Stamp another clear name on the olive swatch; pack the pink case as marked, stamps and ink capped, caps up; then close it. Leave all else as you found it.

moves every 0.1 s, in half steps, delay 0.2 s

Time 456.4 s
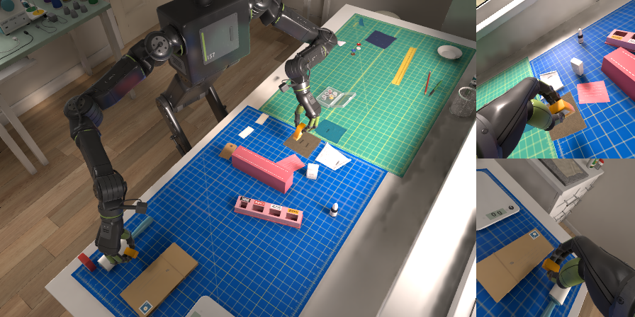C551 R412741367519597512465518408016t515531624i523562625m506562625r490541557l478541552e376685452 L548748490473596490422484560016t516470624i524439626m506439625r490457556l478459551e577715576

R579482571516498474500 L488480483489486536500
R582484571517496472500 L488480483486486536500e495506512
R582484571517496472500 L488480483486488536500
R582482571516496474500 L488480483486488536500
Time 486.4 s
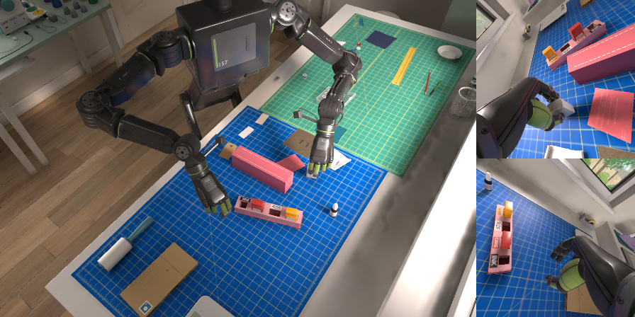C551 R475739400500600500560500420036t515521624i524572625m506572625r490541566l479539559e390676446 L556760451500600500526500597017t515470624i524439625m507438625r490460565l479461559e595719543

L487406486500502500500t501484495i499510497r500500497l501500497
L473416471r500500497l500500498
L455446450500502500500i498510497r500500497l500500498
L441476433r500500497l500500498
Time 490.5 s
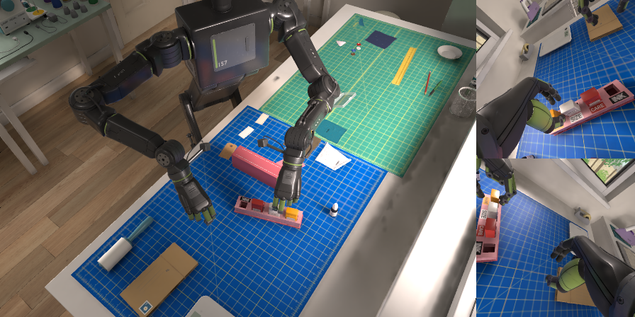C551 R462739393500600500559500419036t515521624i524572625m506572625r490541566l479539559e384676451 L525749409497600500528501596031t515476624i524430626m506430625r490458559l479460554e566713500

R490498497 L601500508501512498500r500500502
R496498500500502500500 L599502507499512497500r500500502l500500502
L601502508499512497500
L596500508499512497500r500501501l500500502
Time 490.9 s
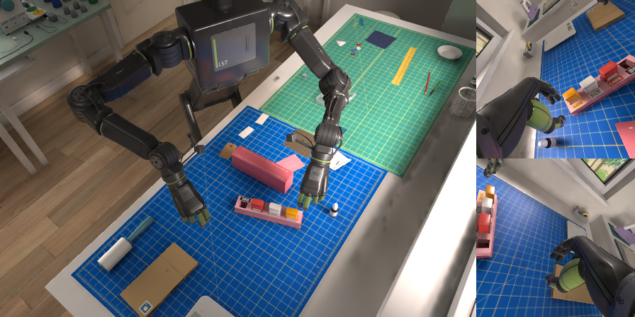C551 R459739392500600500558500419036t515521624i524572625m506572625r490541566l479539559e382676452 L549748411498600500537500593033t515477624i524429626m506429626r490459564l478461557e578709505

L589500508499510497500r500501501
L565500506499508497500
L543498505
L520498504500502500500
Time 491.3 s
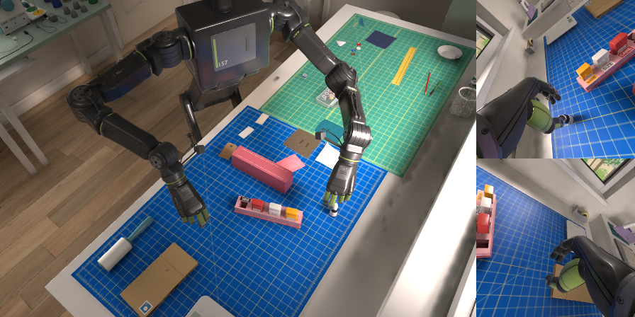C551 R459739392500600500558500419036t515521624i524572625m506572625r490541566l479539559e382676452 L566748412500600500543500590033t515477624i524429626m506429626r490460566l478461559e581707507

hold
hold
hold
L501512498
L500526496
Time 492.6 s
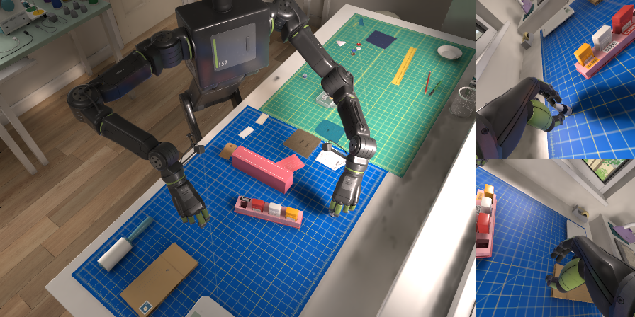C551 R459739392500600500558500419036t515521624i524572625m506572625r490541566l479539559e381676452 L570761411500600500545500589018t515471624i524438625m506438625r490460566l478461559e578709506

Lt500496500i500505500m500505500
Lt500501500i500501500m500505500
L501494503t501498500i499501500m500501500
L501482503t501492498i499504499m500502499r500500499
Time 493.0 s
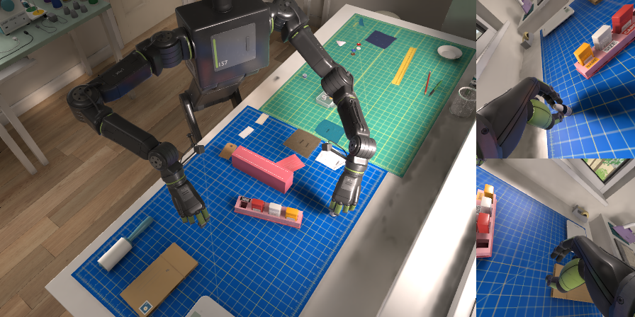C551 R459739392500600500558500419036t515521624i524572625m506572625r490541566l479539559e381676452 L570761411500600500545500589011t514468625i524441626m506443626r490460566l478461559e578709506

L501462503t502486496i499507498m500504497r500500497l501500498
L499430502t502484495i498509497m500506497
L494406503t502489497m500503498r500500497l501499497e523462496
L469404506t503489497i498511496m500503499r500500497
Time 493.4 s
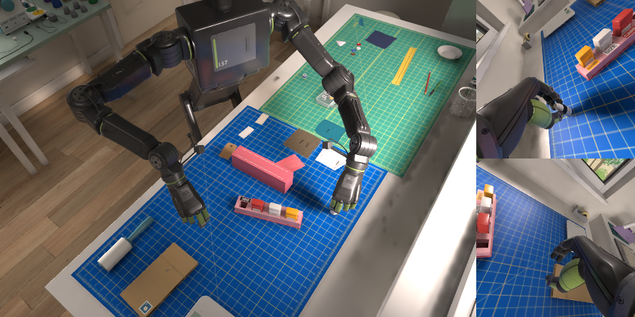C551 R459739392500600500558500419036t515521624i524572625m506572625r490541566l479539559e381676452 L570757411500600500545500589007t514465624i524441626m506446624r490460565l478461559e579708506

L442422509r500500497l500500498
L415454510t503488496r500500497l500500498
L398482510t503486496i497512496r500500497l500500498
L390498512l500499498
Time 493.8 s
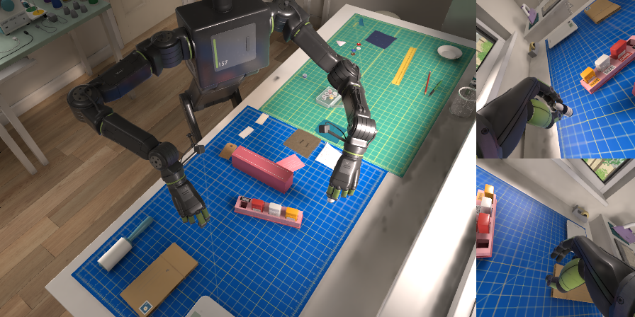C551 R459739392500600500558500419036t515521624i524572625m506572625r490541566l479539559e381676452 L563739411500600500545500590005t514465624i525441626m506448623r490460561l479460556e583702506

L388498513501500503500r500499498l500499498
L390498512t504486495i497513495l500499498
L390498512
L392498513r499499499l500499498
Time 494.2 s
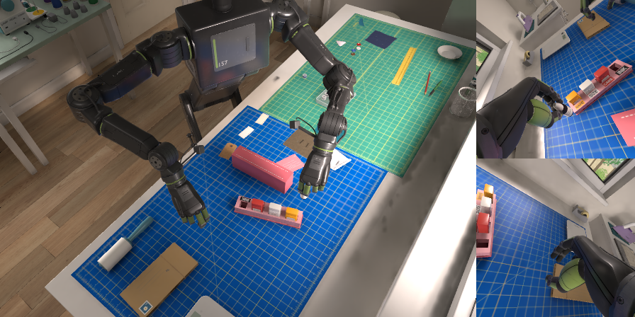C551 R459739392500600500558500419036t515521624i524572625m506572625r490541566l479539559e381676452 L540737413500600500544500590004t513464624i524441626m506448623r490460558l478459553e578705503

L390498512
L391498511499500502500
L393502511t505486495r500498499e447502473
L409522511
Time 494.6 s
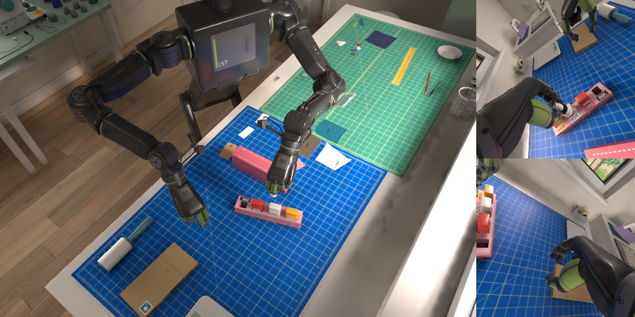C551 R459739392500600500558500419036t515521624i524572625m506572625r490541566l479539559e382676452 L516737415499600500544500590004t513464624i524441626m506449623r490459557l478458551e568708498

L431542510
L460548505
L486540504
L501522503499500502500
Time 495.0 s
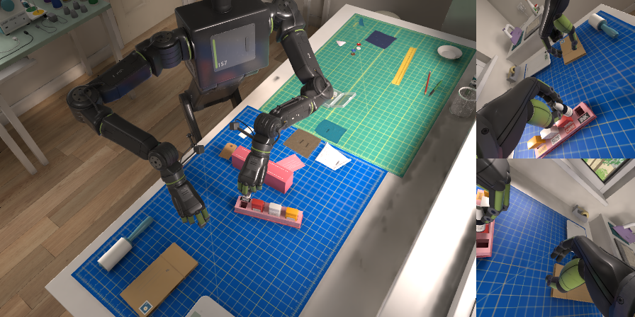C551 R459739392500600500558500419036t515521624i524572625m506572625r490541566l479539559e382676452 L496742417499600500544501590004t514464624i524441626m506449623r490457556l478458550e558710494

L503506504
hold
hold
L500504504496500500500
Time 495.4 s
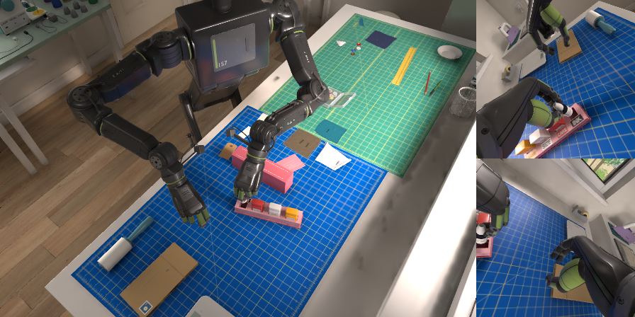C551 R459739392500600500558500419036t515521624i524572625m506572625r490541566l479539559e382676452 L495748417498600500544501590004t514464624i524441626m506449623r490457556l478458550e556713495

L501512507488500500500
L502518508487500502500
L503516506488500500500
L502514505t506486495i497514494m500501500
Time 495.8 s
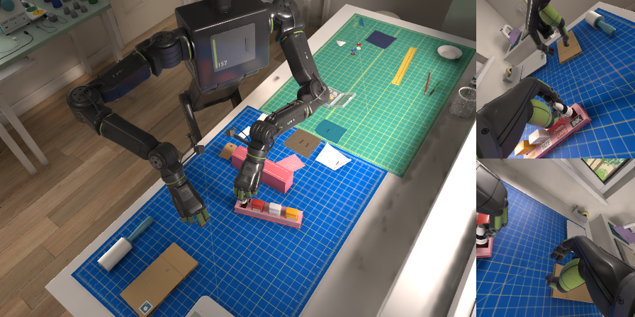C551 R459739392500600500558500419036t515521624i524572625m506572625r490541566l479539559e382676452 L494749417498600496544505589004t514464624i524441626m506449623r490457556l478458550e557715497

L500514504
L501518503
L501522503
L501524503
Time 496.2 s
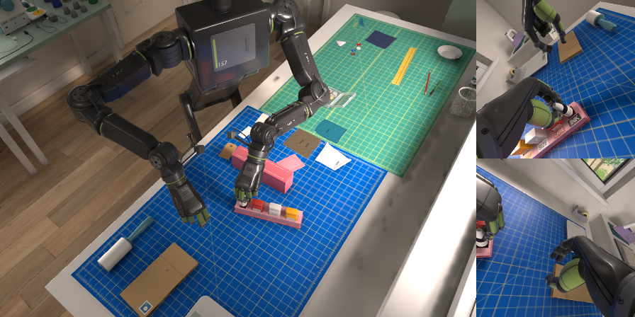C551 R459739392500600500558500419036t515521624i524572625m506572625r490541566l479539559e382676452 L495753418498600491544509589004t514464624i524441626m506449623r490457556l478458550e558718499

L501522503
L501512503
hold
hold
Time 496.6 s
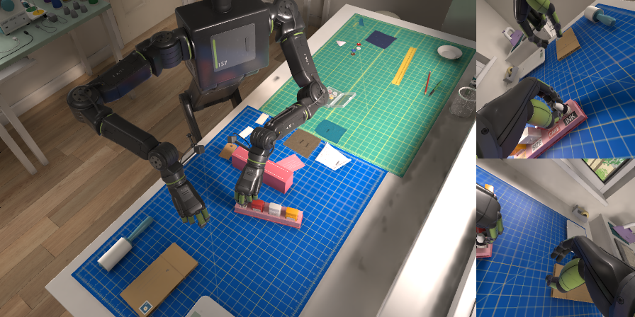C551 R459739392500600500558500419036t515521624i524572625m506572625r490541566l479539559e382676452 L495759418498600491545509589004t514464624i524441626m506449623r490457556l478458550e557720500

Lt503493498i499507498m500500501
L501496503t501500500i500501500m500501500
L501494503t500502500i500498500m500498500
L502492501t500504500i499496500m500495500
L502480501t500510500i500490500m500484501r500501502l500501501
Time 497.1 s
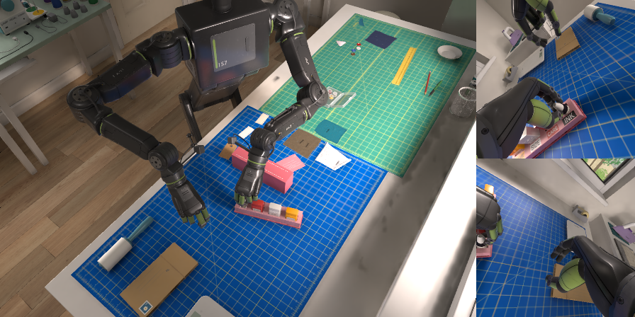C551 R459739392500600500558500419036t515521624i524572625m506572625r490541566l479539559e382676452 L495759418498600491545509589006t515466624i525440626m506449624r490457556l478458550e557720501

L502466505t500502500i500499500m500493501
L507446520500502500500t500511500i500491499m500485501r500502506l501502505
L516436537503504499500t501520500i499482499m500478501r500501504l501503505
L528452561504506500500t501524500i499476499m500474500l501501505e550486516
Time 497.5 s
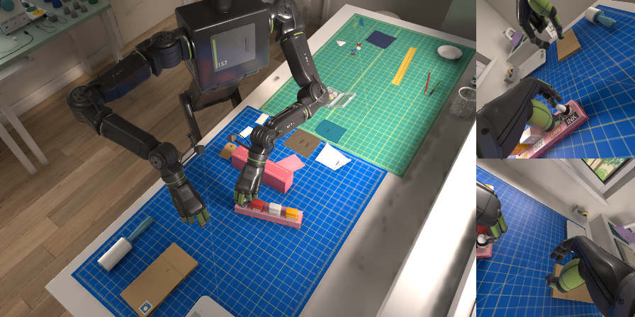C551 R459739392500600500558500419036t515521624i524572625m506572625r490541566l479539559e382676452 L495755418498600491545509589022t514472624i525434626m506438624r490458557l478459551e558719500

L538480583505510498500m500482500r500500502l500500504
L544494593506512497500t500508500i500492500
L543498595508512498500r500500502
L541500591508512498500r500500502l500500501
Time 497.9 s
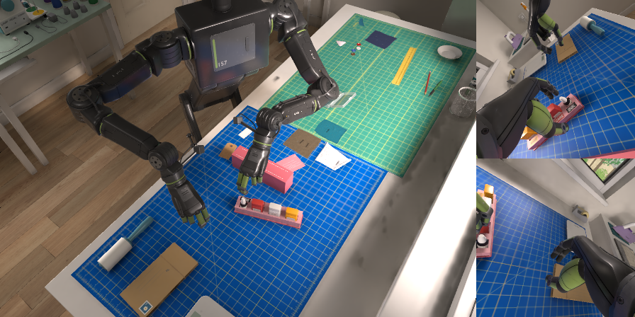C551 R459739392500600500558500419036t515521624i524572625m506572625r490541566l479539559e382676452 L500746430498600493549507587067t515494624i524412625m506412625r490459562l479461557e568717504

L538500585508510498500r500500502
L529500564507508499500
L518500542504506500500r500501501
L509500521r500501501
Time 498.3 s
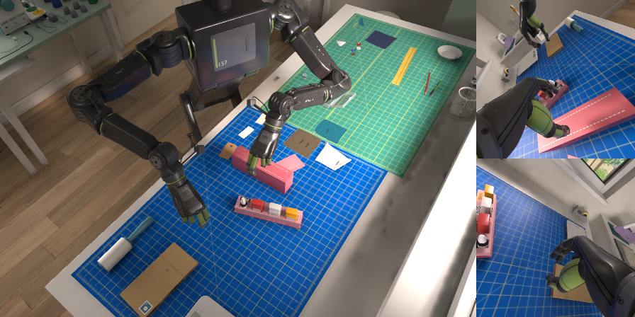C551 R459739392500600500558500419036t515521624i524572625m506572625r490541566l479539559e382676452 L509746449500600498556502583072t515497624i524410625m506410625r490459564l478460559e581718515

hold
hold
hold
L499512502
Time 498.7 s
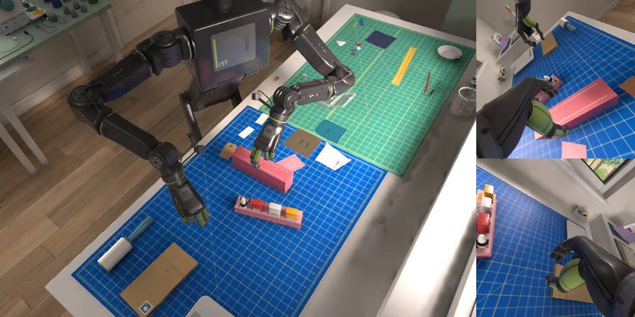C551 R459739392500600500558500419036t515521624i524572625m506572625r490541566l479539559e382676452 L511746455500600500558500582072t515497625i524410625m506410625r490460566l478460559e584718519

L499528502501500498500
L499542502
L500548500t500496500i500505500m500505500
L502544501
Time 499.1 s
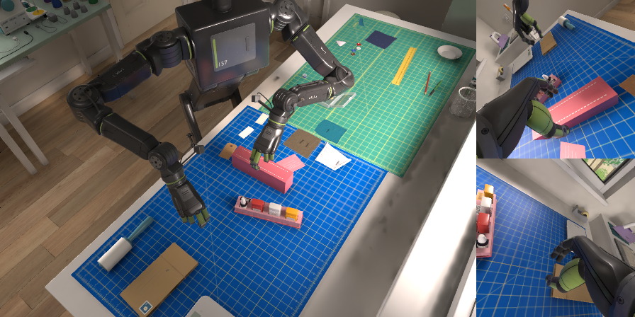C551 R459739392500600500558500419036t515521624i524572625m506572625r490541566l479539559e382676452 L511749454500600501558499582072t515497625i524410625m506410625r490460566l478460559e583719520

L501532503t500496500i500505500m500505500
L501516503t500496500i500505500m500505500
L501504503t500496500i500505500m500505500
Lt500496500i500505500m500505500
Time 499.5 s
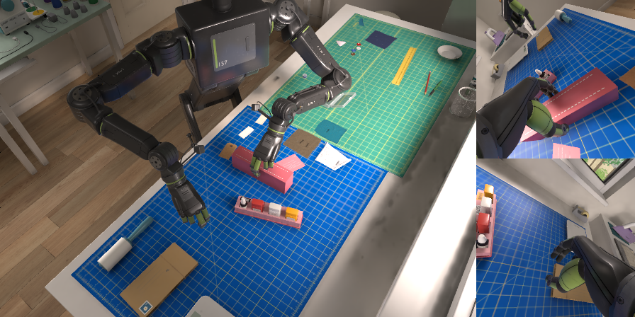C551 R459739392500600500558500419036t515521624i524572625m506572625r490541566l479539559e382676452 L511759454500600501558499582064t515493625i524414625m506415625r490460566l478460559e582723522

Lt500496500i500505500m500505500
Lt500496500i500505500m500505500
Lt500501500i500505500m500505500
L501496503t500496500i500501500m500501500
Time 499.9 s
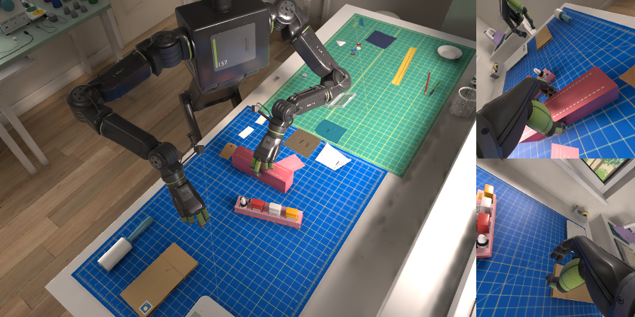C551 R459739392500600500558500419036t515521624i524572625m506572625r490541566l479539559e382676452 L511759454500600501558499582054t515489625i524421625m506421625r490460566l478460559e582723523

L501482503t500488499i500503500m500503499r500500498l501500499
L502462501t501481498i499505499m500506498r500500497l501500497
L502434501t501482498i499508499m500508498
L501412498t501481497i499511498m500511497r500500497l501500497
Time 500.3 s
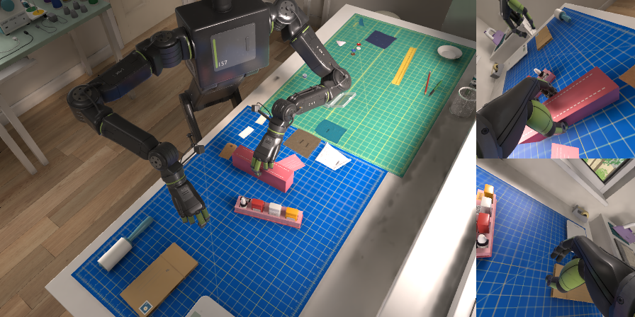C551 R459739392500600500558500419036t515521624i524572625m506572625r490541566l479539559e382676452 L511758454500600501558499582051t515489625i524422626m506422626r490460565l478460559e582723522

L501406478501496498500r500500497
L501420453504490497500l500500498
L502454423507486495500r500500497l500500498
L504484402510482494500
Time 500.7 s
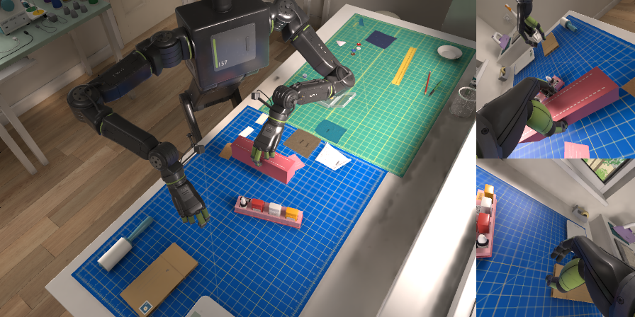C551 R459739392500600500558500419036t515521624i524572625m506572625r490541566l479539559e382676452 L511742452501600501557499582049t515487624i524423625m507423625r490460561l479460555e583716516

L504498395510478494500i499509499r500499497l500499498
L506502394508478493500
L506504398507480492500
L505504404507480492500m499510498r499499499l500499499
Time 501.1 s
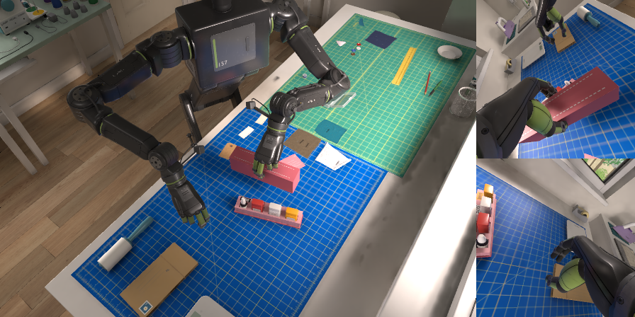C551 R459739392500600500558500419036t515521624i524572625m506572625r490541566l479539559e382676452 L512736432504600508545491589049t515487624i524423625m507423625r490460558l479460553e573708501

L504502427505484496500e445458458
L505500455502490497500e467462473
L504500480r500498499
hold
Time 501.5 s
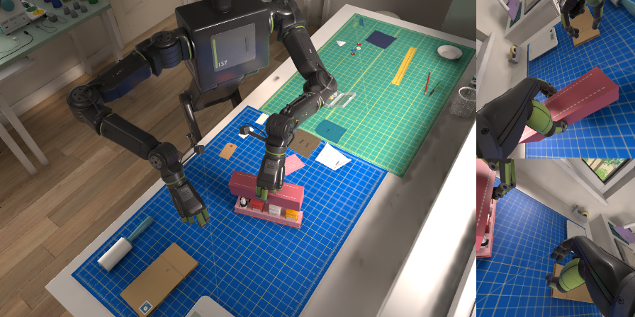C551 R459739392500600500558500419036t515521624i524572625m506572625r490541566l479539559e382676452 L513737413507598516532483593049t515487624i524423625m506423625r490459557l478459552e559699490

hold
hold
L503510504e503496499
L503524504499498502500e508498502
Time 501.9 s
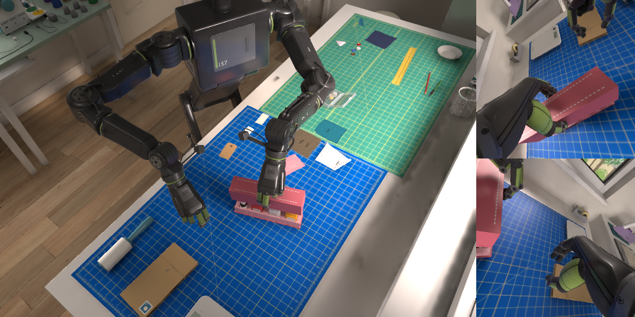C551 R459739392500600500558500419036t515521624i524572625m506572625r490541566l479539559e382676452 L513737410508598516530482594049t515487624i524423625m506423625r490457556l478459551e558697488

L503538502e503508504
L502544501e495516504
L501540503e496510503
L501530503e501500503
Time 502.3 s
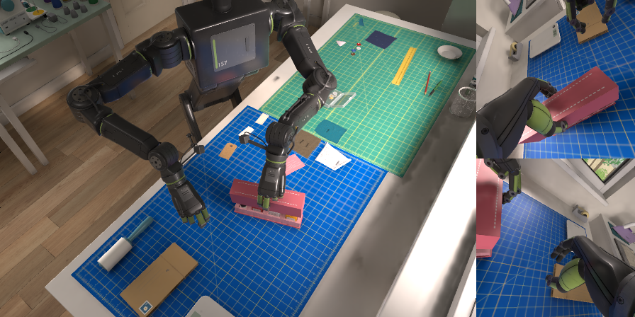C551 R459739392500600500558500419036t515521624i524572625m506572625r490541566l479539559e382676452 L514743410507599516529483594049t515487624i524423625m506423625r490457556l478459551e559697489

L503522504e498498499
L503516504
L506510506
L511502509
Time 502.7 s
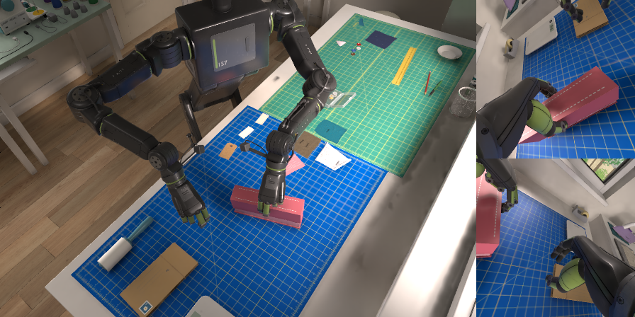C551 R459739392500600500558500419036t515521624i524572625m506572625r490541566l479539559e382676452 L514751410507599516529483594049t515487624i524423625m506423625r490457556l478459551e559699490

L511500509494500503500
L510502510489500508500
L507504513486502508500
L507506513483500509500
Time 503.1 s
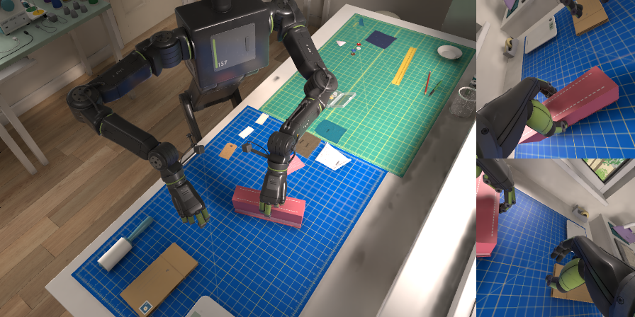C551 R459739392500600500558500419036t515521624i524572625m506572625r490541566l479539559e382676452 L515752410506599514530485594049t515487624i524423625m506423625r490457556l478459551e561700491

L505512512486500508500
L504518509489500508500
L502520505493500505500
L499518502
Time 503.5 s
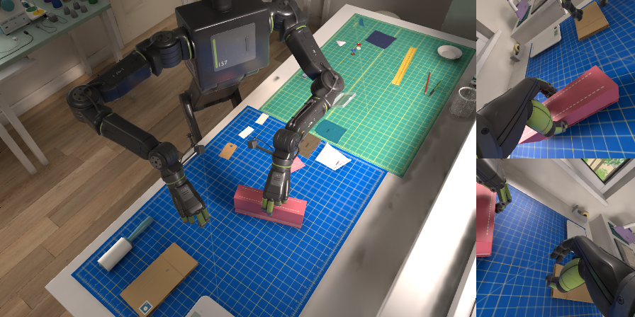C551 R459739392500600500558500419036t515521624i524572625m506572625r490541566l479539559e382676452 L516754412500600503531497595049t515487624i524423625m506423625r490457556l478459551e568705496

L499514502
L501508503
hold
hold
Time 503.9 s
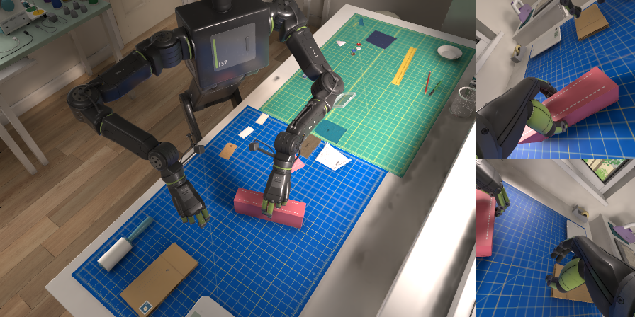C551 R459739392500600500558500419036t515521624i524572625m506572625r490541566l479539559e382676452 L516758412497600500531501595049t515487624i524423625m506423625r490457556l478459551e568708498

L501504503t501486498i500507499m500507498
L501502503t500495500i500503500m500503500
L501500503t500501500i500499500m500499500
L501496503t500503500i500496500m500497500
L502486505t500504500i500495500m500495500
L502468505t500511500i500488500m500487500r500502503l500501502
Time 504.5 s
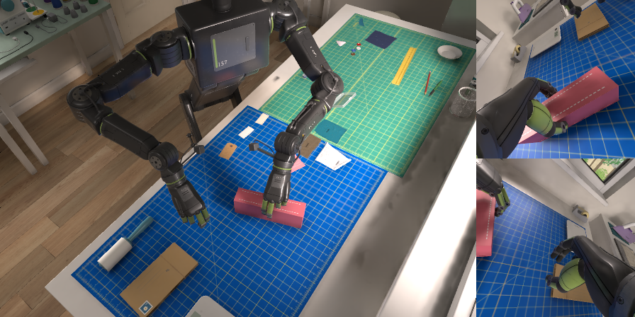C551 R459739392500600500558500419036t515521624i524572625m506572625r490541566l479539559e382676452 L516758412497600500531501595051t515489624i524422626m506422626r490457556l478459551e568708498

L503442504t500507500i500490500m500489500r500502506l501502506
L503422506t500503500m500493500r500502506e515464490
L512414520r500500502l500500502e529458498
L522416535r500500502l500500502
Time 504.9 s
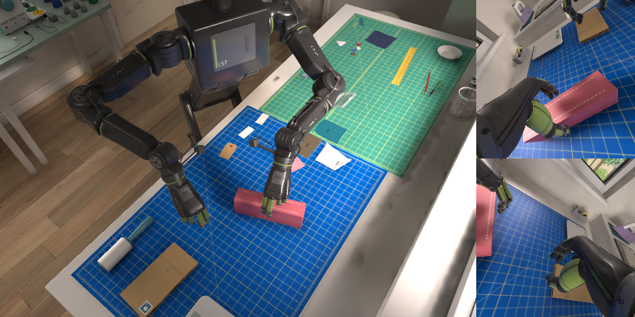C551 R459739392500600500558500419036t515521624i524572625m506572625r490541566l479539559e382676452 L516752412497600500531501595072t515498624i524411626m506411626r490459559l478460554e570706498

L531426547r500500502
L534438551l501501503
L525454541r500500502
L515470527r500500502
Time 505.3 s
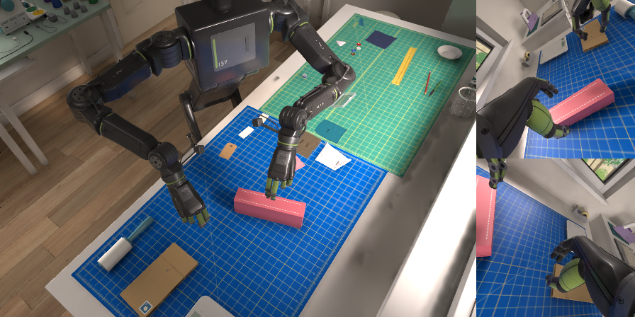C551 R459739392500600500558500419036t515521624i524572625m506572625r490541566l479539559e382676452 L520735418497600500531501595072t515497624i524410626m506409626r490459563l478461558e578698500

L507486513
hold
hold
hold
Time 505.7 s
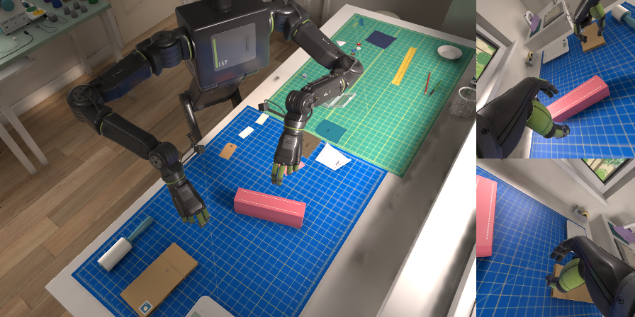C551 R459739392500600500558500419036t515521624i524572625m506572625r490541566l479539559e382676452 L524728424497600500531501595072t515497624i524409626m506409626r490459565l479461560e583696503

hold
hold
hold
hold
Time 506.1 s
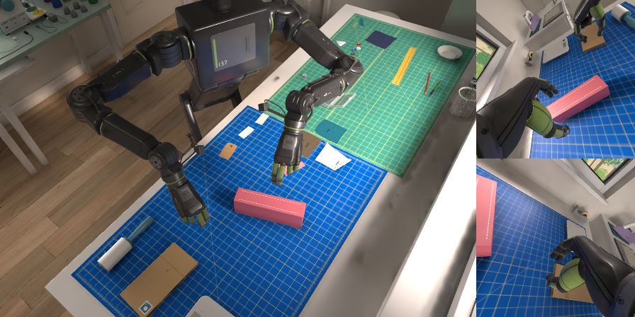C551 R459739392500600500558500419036t515521624i524572625m506572625r490541566l479539559e382676452 L524728424497600500531501595072t515497624i524409626m506409626r490459566l479461560e583696503

hold
hold
hold
hold
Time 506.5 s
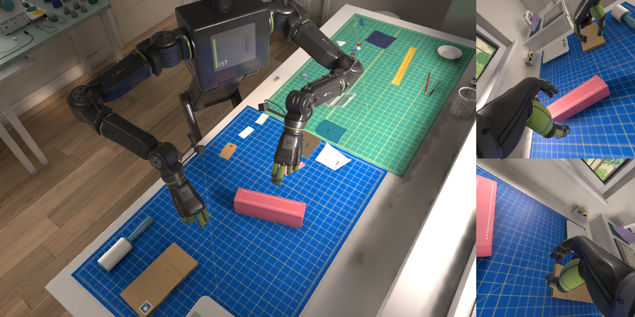C551 R459739392500600500558500419036t515521624i524572625m506572625r490541566l479539559e382676452 L524728424497600500531501595072t515497624i524409626m506409626r490459566l479461560e583696503

done
